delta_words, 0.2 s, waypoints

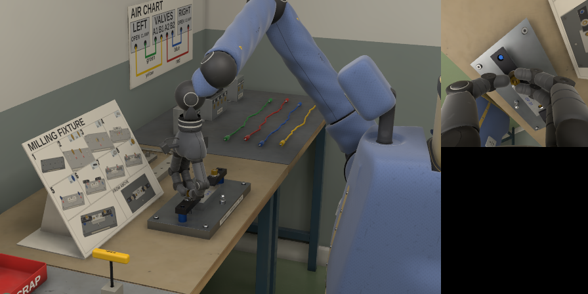R -68 688 1599, 0 100 0, -51 0 86, 8, tips 0 -20 159, 15 9 160, -15 12 160. Base. Camera 766, 1 33 94, 100 -2 0

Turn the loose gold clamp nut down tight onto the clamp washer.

R down 1 near 1 cw 25 close 8t500506497i500500498m500496498 B500500500
